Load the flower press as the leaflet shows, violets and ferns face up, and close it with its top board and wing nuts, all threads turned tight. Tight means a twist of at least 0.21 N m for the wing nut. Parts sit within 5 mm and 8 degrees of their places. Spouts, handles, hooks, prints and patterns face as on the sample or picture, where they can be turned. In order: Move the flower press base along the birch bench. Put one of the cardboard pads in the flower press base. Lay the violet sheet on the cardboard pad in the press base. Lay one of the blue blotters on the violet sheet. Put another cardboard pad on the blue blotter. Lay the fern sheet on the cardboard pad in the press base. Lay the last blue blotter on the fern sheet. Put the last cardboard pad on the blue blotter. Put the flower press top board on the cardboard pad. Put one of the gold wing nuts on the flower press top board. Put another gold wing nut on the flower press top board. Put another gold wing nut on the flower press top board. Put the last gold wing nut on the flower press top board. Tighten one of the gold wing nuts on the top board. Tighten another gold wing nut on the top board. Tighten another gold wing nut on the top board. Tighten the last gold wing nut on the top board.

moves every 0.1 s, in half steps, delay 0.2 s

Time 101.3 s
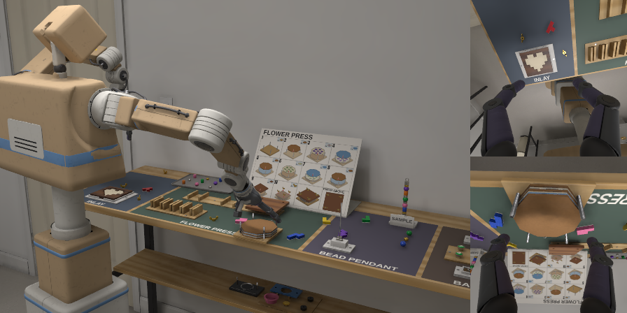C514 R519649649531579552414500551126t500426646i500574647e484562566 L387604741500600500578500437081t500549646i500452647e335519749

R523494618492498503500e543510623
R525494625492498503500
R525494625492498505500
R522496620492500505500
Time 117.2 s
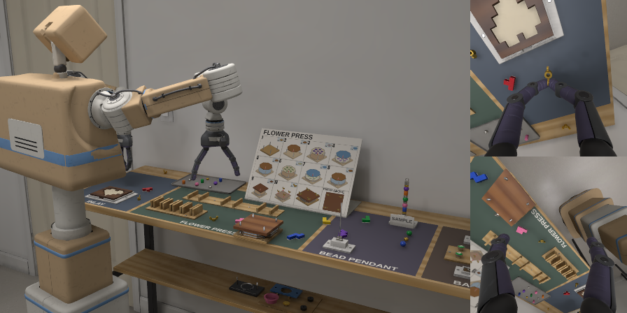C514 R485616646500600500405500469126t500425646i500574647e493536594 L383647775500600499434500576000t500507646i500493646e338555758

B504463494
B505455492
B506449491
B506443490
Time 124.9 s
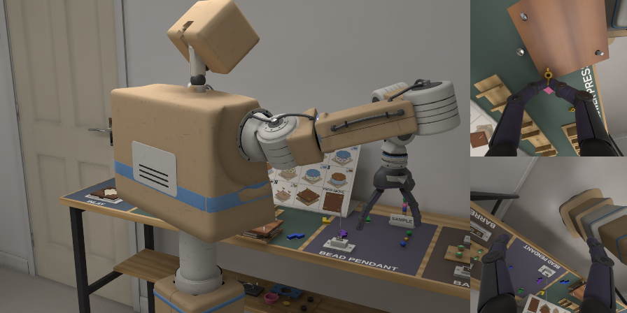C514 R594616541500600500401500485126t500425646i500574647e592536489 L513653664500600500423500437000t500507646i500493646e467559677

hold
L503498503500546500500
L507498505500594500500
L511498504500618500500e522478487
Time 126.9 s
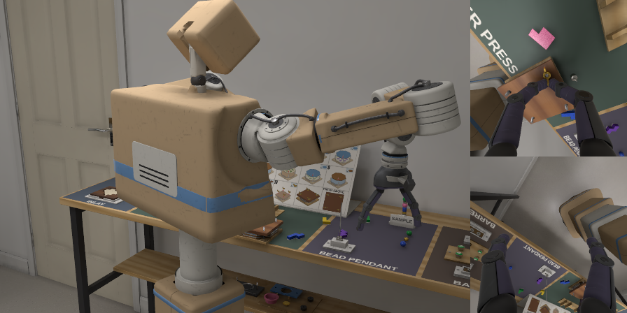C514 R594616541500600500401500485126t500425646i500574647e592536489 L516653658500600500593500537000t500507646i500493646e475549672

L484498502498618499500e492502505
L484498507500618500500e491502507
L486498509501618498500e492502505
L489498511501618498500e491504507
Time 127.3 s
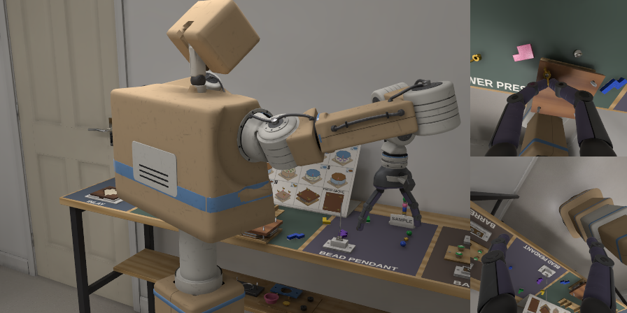C514 R594616541500600500401500485126t500425646i500574647e592536489 L513653658499600500584500445000t500507646i500493646e473549673

L491498512500616500500e494500504
L495498513500618500500
L497498514500612500500
L498498510500572500500
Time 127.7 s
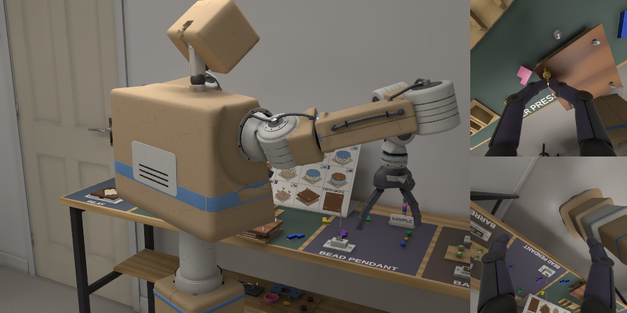C514 R594616541500600500401500485126t500425646i500574647e592536489 L512653660500600500524500403000t500507646i500493646e472548674

L497498503500528500500
hold
hold
Lt500491495i500514493
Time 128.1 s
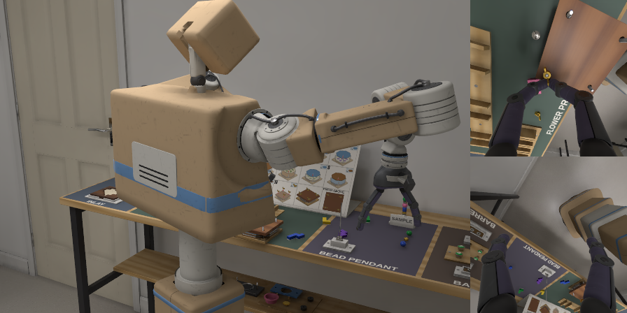C514 R594616541500600500401500485126t500425646i500574647e592536489 L512653662500600500482500402000t500507646i500493646e472547674

Lt500497499i500505498
Lt500501500i500499500
Lt500503500i500497500
L498498499t500505500i500495500
Lt500509500i500491500
Lt500507500i500493500
hold
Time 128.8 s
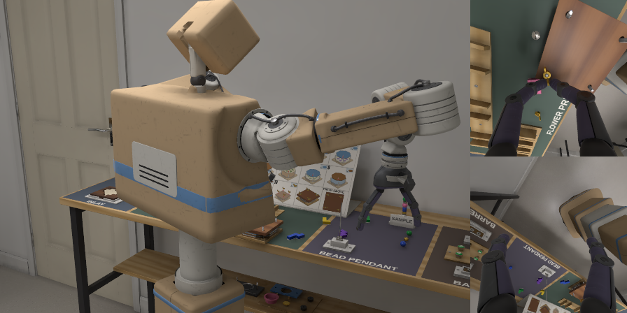C514 R594616541500600500401500485126t500425646i500574647e592536489 L512653662500600500482500402007t500512646i500489646e472547674

hold
L496494500
L496488500
L495476502
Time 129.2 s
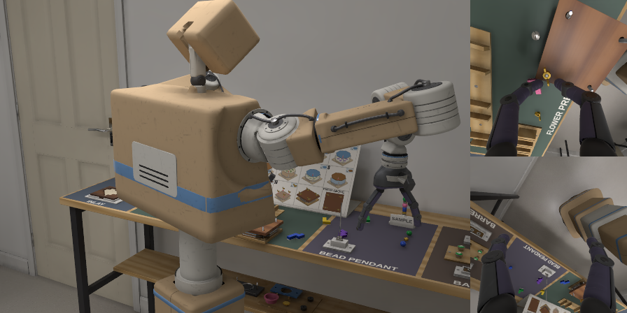C514 R594616541500600500401500485126t500425646i500574647e592536489 L512653662500600500482500402018t500518646i500483646e472547674

L490468505500498500500
L473476513500490500500
L454488525498480499500
L430496542498470499500
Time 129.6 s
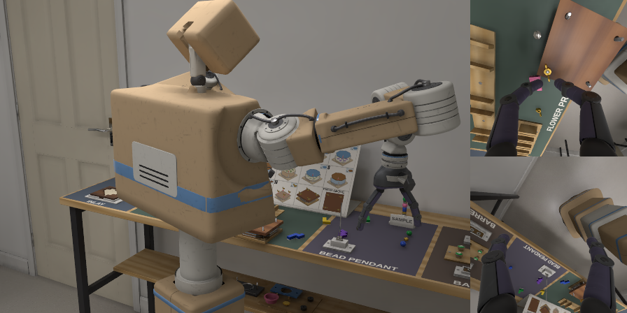C514 R594616541500600500401500485126t500425646i500574647e592536489 L510649663500600500483500401018t500518646i500483646e469543675

L413498554500462500500e409516542
L402498561500456500500e390530541
L394498564499452502500e385526533
L394498564499454502500e383526521
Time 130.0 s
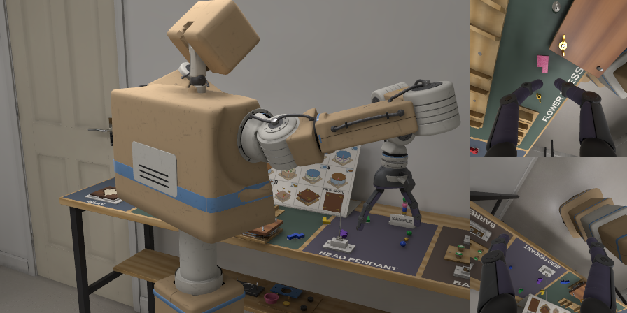C514 R594616541500600500401500485126t500425646i500574647e592536489 L496648672500600500507500400018t500518646i500483646e450546683

L397498563502454501500
L394500564502452501500
L396498565502454501500e398520491
L396498565499454502500e407522486
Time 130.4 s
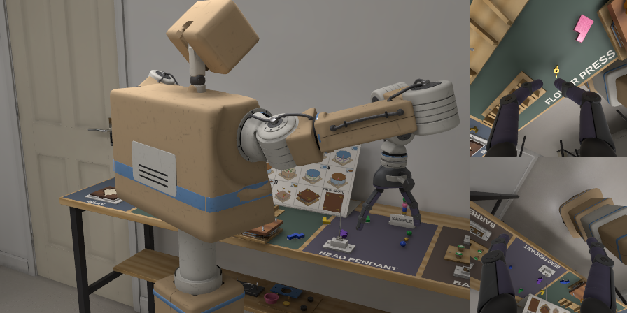C514 R594616541500600500401500485126t500425646i500574647e592536489 L471648687500600500544500410018t500518646i500483646e425550686

L394498564499452502500
L397498561502454501500
L399496562502454501500
L399496562502454501500
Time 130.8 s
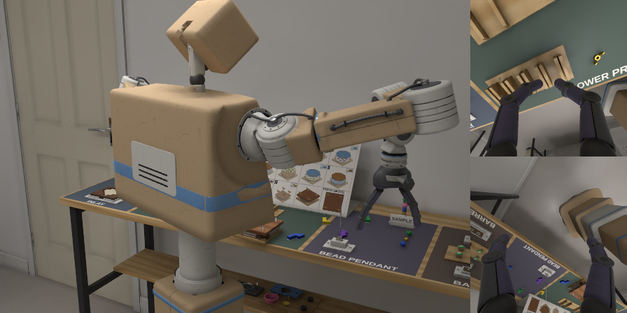C514 R594616541500600500401500485126t500425646i500574647e592536490 L452648699500600499569499428018t500518646i500483646e405554681

L399496562501454503500
L397498561501454503500
L399498562502454501500
L399500562502454501500
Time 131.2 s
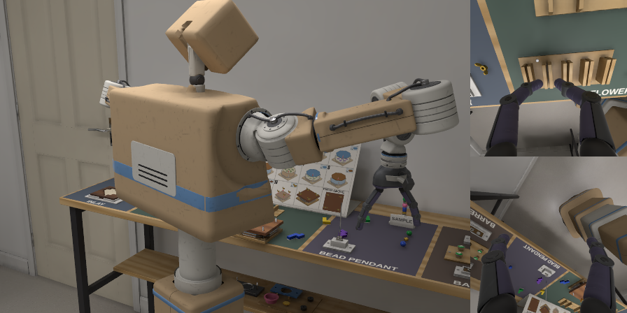C514 R594616541500600500401500485126t500425646i500574647e592536490 L427648714500600499591499459018t500518646i500483646e397556677

L406508560501456503500
L423526550501464503500
L440538539503474503500
L464536522504484501500
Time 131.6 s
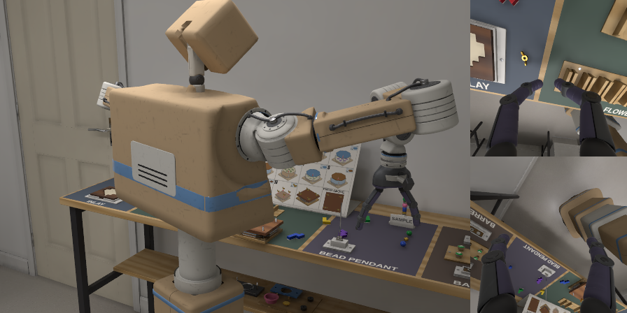C514 R594616541500600500401500485126t500425646i500574647e592536490 L409650726501600499599499486018t500518646i500483646e400558679

L484524509
L496512500502498501500
hold
hold
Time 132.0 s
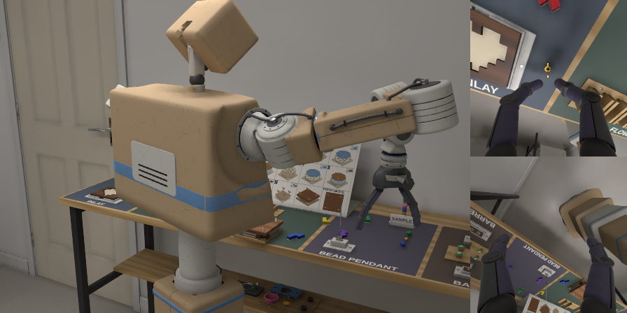C514 R594616541500600500401500485126t500425646i500574647e592536490 L402657730500600499600500496018t500518646i500483646e404562681

L501496498
hold
R499498497
hold
hold
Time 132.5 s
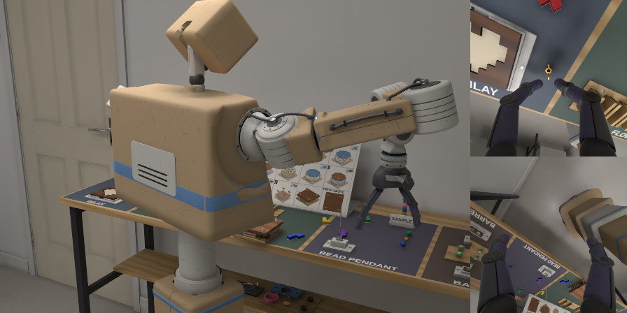C514 R594616541500600500401500485126t500425646i500574647e592536490 L402657730500600500600500496018t500518646i500483646e405562681

L501496496
L502496494
hold
L501494496
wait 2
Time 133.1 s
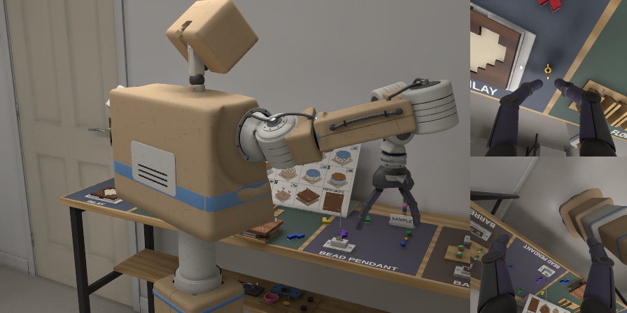C514 R594616541500600500401500485126t500425646i500574647e592536490 L403657730500600500600500496018t500518646i500483646e404562680

hold
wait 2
L498502495500506500500
L496510494500512500500
L498518495
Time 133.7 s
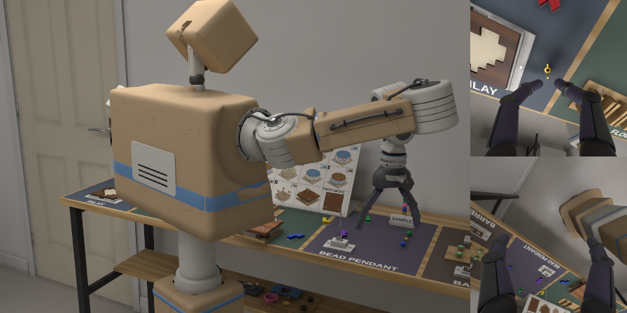C514 R594616541500600500401500485126t500425646i500574647e592536490 L403658730500600500600500495018t500518646i500483646e404562680

L499522497
L499522497
L500518496
L501510496
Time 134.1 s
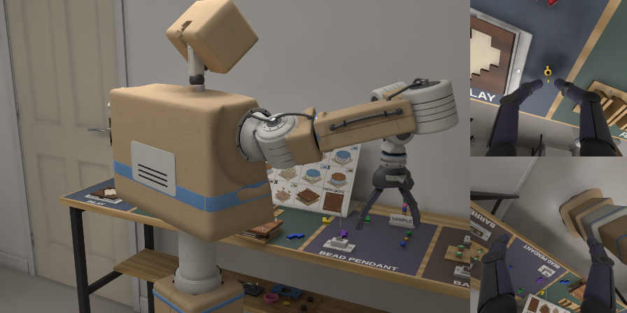C514 R594616542500600500401500485126t500425646i500574647e592536490 L402663730500600499600500491018t500518646i500483646e406565681

hold
L499496497
hold
hold
hold
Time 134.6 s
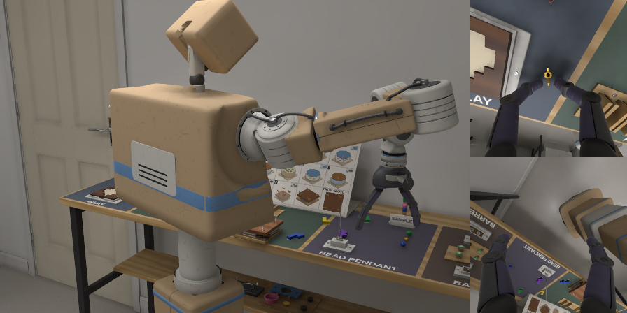C514 R594616541500600500401500485126t500425646i500574647e592536490 L402664730500600500600500491018t500518646i500483646e406565681

Lt500495500i500505500
hold
Lt500495500i500505500
Lt500495500i500505500
Lt500495500i500505500
Lt500495500i500505500
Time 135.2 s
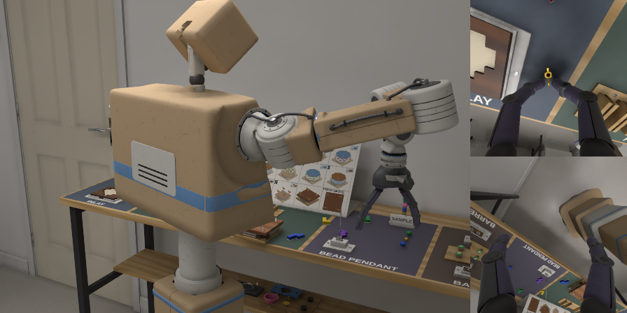C514 R594616541500600500401500485126t500425646i500574647e592536490 L402664730500600500600500491006t500511646i500488647e406565681

Lt500495500i500505500
Lt500498499i500504498
Lt500494496i500511494
Lt500490494i500518491
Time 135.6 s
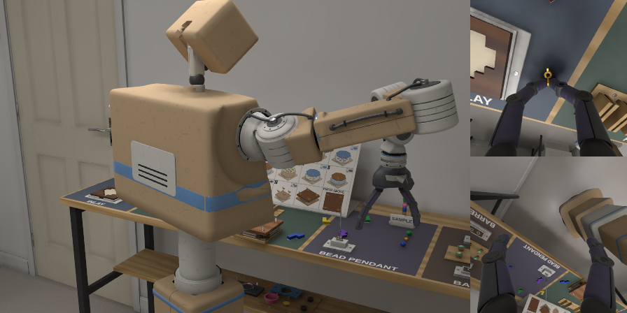C514 R594616541500600500401500485126t500425646i500574647e592536490 L402664730500600500600500491000t500508647i500491648e406565681

Lt500488494i500518491
hold
hold
hold
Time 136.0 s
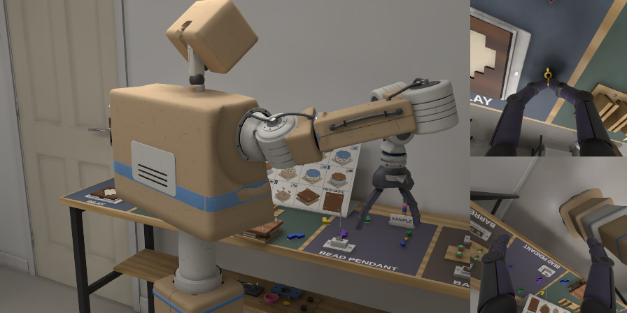C514 R594616541500600500401500485126t500425646i500574647e592536490 L402664730500600500600500491000t500507645i500493646e406565681

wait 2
L501488496
L502476494500498500500
L512452485500486500500
L528432472500472500500
L550432453500448500500
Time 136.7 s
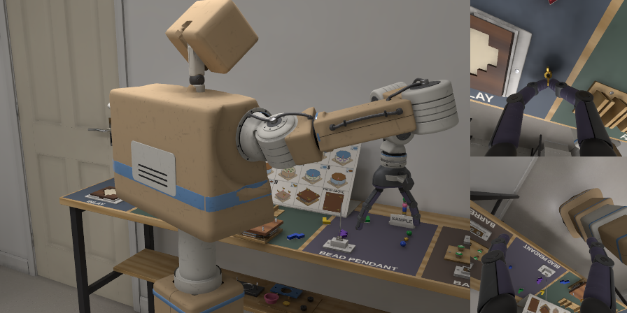C514 R594616542500600500401500485126t500425646i500574647e592536490 L404658728500600500600500498000t500507645i500493646e403562680

L567446436498428499500
L583464423498412499500
L592484416498402499500
L596496412498398499500
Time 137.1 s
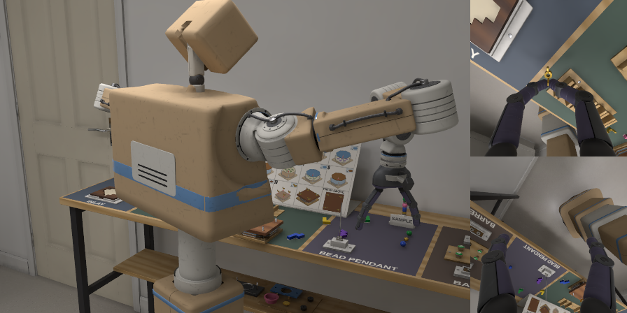C514 R594616541500600500401500485126t500425646i500574647e592536490 L417649717500600500591500541000t500507645i500493646e392558674

L596498411498396499500
L596498411498396499500
L597500409498396499500
L596500411496398499500e558494533
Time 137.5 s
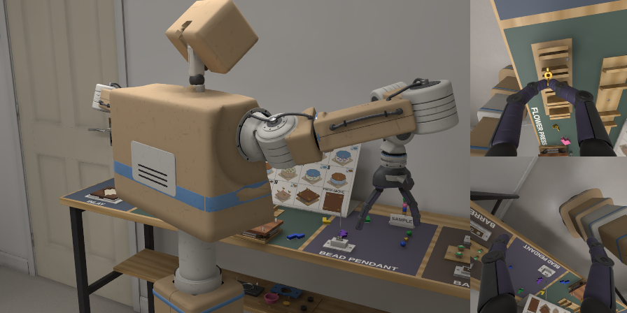C514 R594616541500600500401500485126t500425646i500574647e592536490 L437648700500600501540499592000t500507645i500493646e394558676

L597498409496396499500e574494535
L596496412498398499500e591494537
L594498412498398499500e606500532
L594498412498398499500e612500526
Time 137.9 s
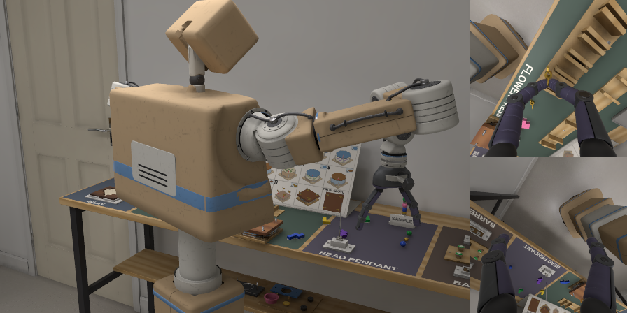C514 R594616541500600500401500485126t500425646i500574647e592536490 L459648680499600501459499591000t500507645i500493646e409557683

L594500412496398499500e627498516
L593500414498398499500e633492506
L593496414499398497500e636492492
L591496415500398500500e636490480
